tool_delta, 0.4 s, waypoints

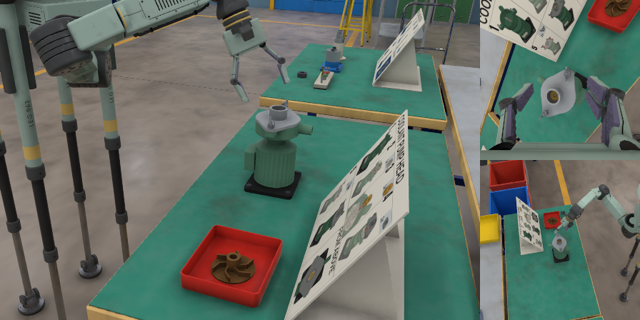R 66 316 1015, 42 88 -21, -90 38 -19, 91. Base. Camera 585, 1 44 90, 100 -3 0

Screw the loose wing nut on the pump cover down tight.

R467513447518516434529 B500500500
